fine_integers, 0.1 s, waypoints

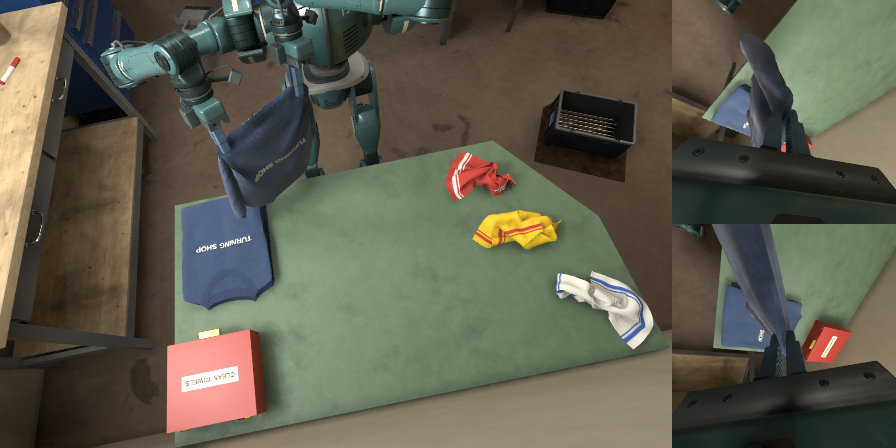R 440 -294 1214, 31 3 -95, 80 53 27, 7. L 316 -105 1211, 31 -6 -95, 80 55 23, 7. Base. Camera 952 -76 1843, -39 0 -92, 18 98 -8
43992,-29360,121354,13820,25157,2498,707,31574,-10515,121065,13545,24869,1398,701,0,0,0

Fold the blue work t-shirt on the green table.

42197,-26675,121025,14633,24762,2468,554,32075,-6560,120692,15370,24272,1915,610,-3,7,-1
